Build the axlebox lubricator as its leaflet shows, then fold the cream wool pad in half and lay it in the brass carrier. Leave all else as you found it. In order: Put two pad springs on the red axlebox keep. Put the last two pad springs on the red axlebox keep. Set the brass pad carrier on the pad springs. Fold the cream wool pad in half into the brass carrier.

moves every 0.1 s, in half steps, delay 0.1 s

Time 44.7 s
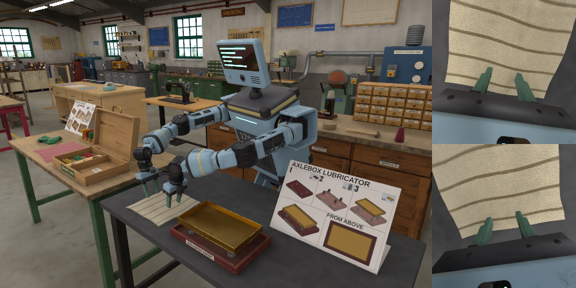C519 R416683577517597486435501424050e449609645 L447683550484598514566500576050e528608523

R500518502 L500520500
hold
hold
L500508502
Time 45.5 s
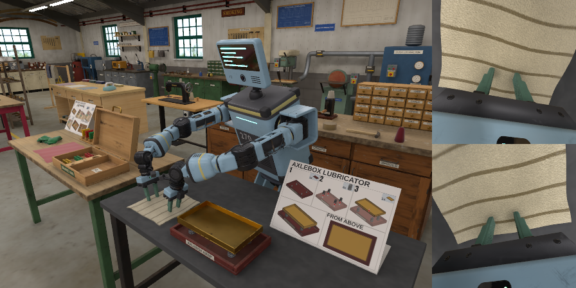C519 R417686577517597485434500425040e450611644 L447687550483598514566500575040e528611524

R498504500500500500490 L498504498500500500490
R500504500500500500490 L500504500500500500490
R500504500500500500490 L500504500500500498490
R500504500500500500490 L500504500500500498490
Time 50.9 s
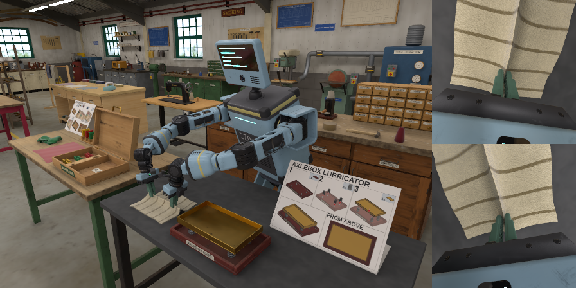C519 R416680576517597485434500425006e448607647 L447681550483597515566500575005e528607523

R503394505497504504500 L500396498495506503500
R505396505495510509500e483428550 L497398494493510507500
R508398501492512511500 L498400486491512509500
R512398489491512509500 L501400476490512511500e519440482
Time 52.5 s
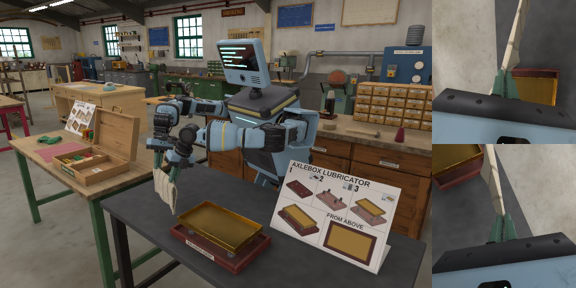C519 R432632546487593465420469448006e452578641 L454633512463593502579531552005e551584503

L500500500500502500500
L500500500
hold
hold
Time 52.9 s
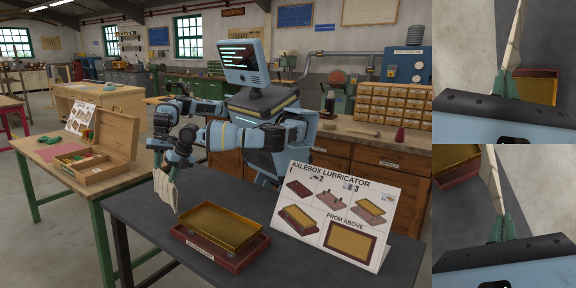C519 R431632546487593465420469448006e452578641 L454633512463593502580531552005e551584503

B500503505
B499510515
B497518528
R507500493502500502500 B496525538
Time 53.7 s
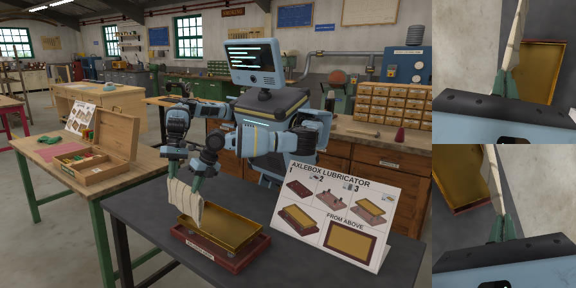C519 R456632516492593464429469437006e462578613 L482633486463593497571531563005e580584492

B497522536
B498515525
B499508512
hold
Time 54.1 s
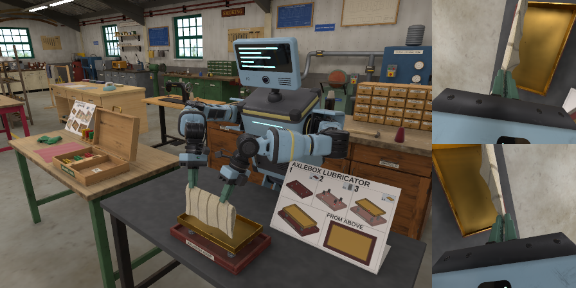C519 R476632497496593463437469429006e472578594 L506633469463593493564531570005e602584486

hold
L498500500500498500500
hold
hold
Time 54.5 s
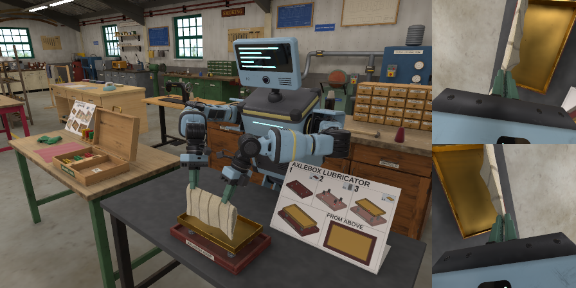C519 R476632497496593463437469429006e472578594 L506633470464593492564531571005e603584486

hold
hold
hold
hold
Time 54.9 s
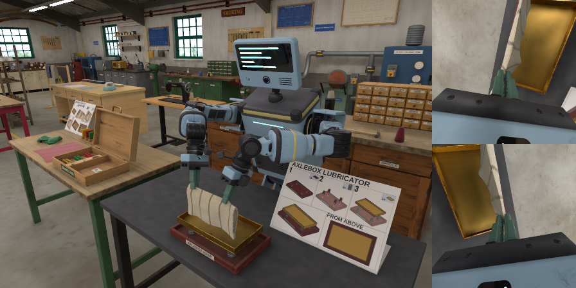C519 R477632497496593463437469429006e472578594 L507633469464593492563531571005e603584486

R494528501495500505500 L494528501495498505500
R488552502488498511500 L490552503488498511500
R495558509488498511500 L497558510488500511500
R510544515488500511500 L510544515488500511500
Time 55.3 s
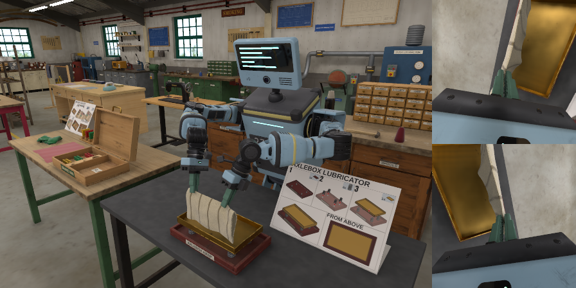C519 R475638497493591459438464430006e470580595 L506639470460591488562536570005e604587485

R528544530491500509500 L528544528488498511500
R539546542491500509500 L541548540491498509500
R544556548491500509500 L544556548491500509500
R545566553491500509500 L546566551491500509500
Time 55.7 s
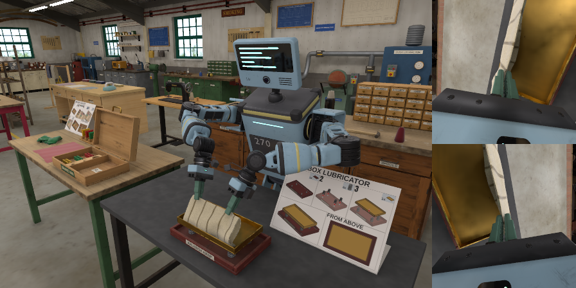C519 R480647503487587452441454433006e466581600 L510648475454587481558546567004e612591483

R542570548491500507500 L542570546491500509500
R537566541493500507500 L537566539493500507500
R528558532 L530558530e518528500
R519546523 L521544521e508520501
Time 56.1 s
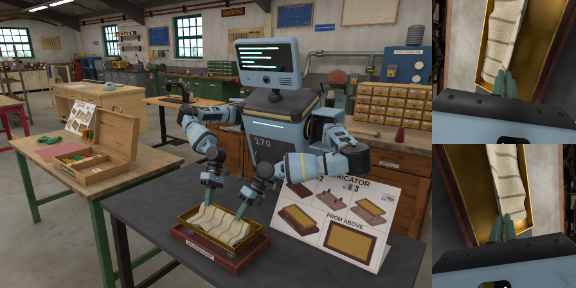C519 R489662513482582446445446436006e463586603 L519663486449582476555554564004e621599482

R511524512 L511524510e504510501
R503508505500500500500
hold
hold
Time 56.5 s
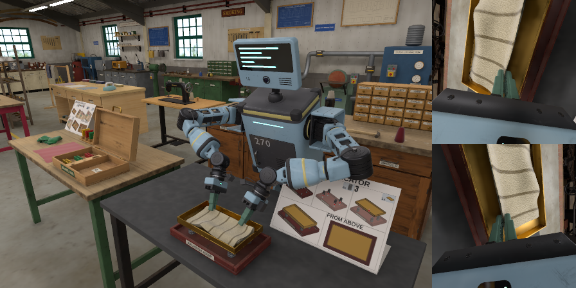C519 R492668516481582446445446437006e463589603 L522669489448582475555554563005e622601482

R498502500500500500515 L500500500500500500517
hold
hold
hold
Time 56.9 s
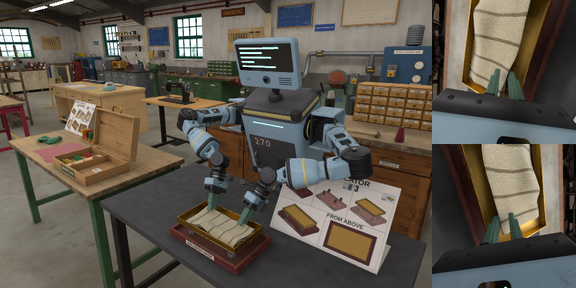C519 R492668516481582446445446437021e463590603 L522669488448582476555554564022e622601482

R502496502 L502496500
R502480512 L510482503
R503460523e494466515 L522460505
R498436530 L530436502
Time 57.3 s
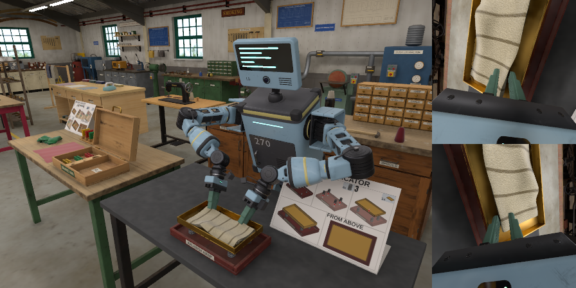C519 R492665518481582446445446437021e462589604 L524666489448582475555554564022e623600482

R491420533500500500540 L535420495500500500540
R484412528500500500540 L530414486500500500540
R479414523502500500540e492442545 L525414481500500500540e536454505
R479428517502500500530e495452538 L521428483500502498533
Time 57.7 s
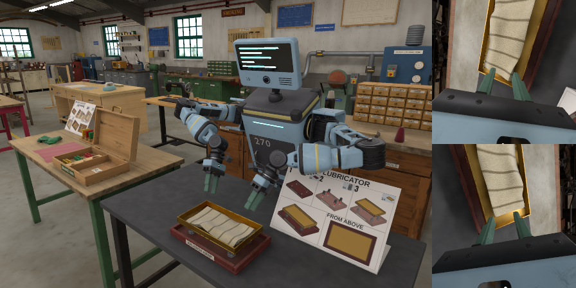C519 R490648524481582445445445437047e459578612 L530649487448582475555554564044e632593482

R486446514e496468530 L516448488
R493474507e498484516 L507474493
R496490501 L501490496
L500500498
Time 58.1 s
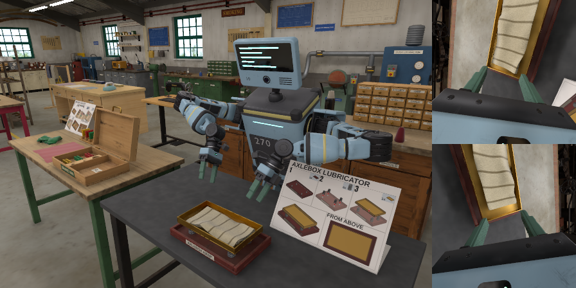C519 R487638527481582446445446437070e458570618 L533639485448582476556554563070e637587483

hold
hold
hold
hold
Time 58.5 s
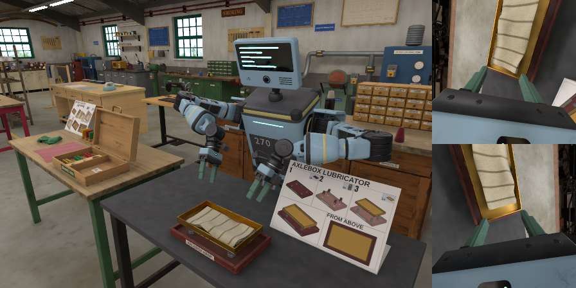C519 R487638527481582446445446437070e458570618 L533639485448582476556554563070e637587483

hold
hold
hold
hold
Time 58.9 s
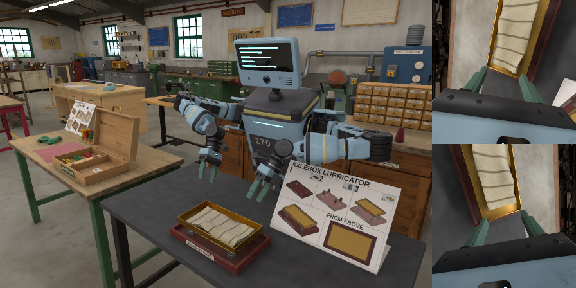C519 R487638527481582446445446437070e458570618 L533639485448582476556554563070e637587483

done
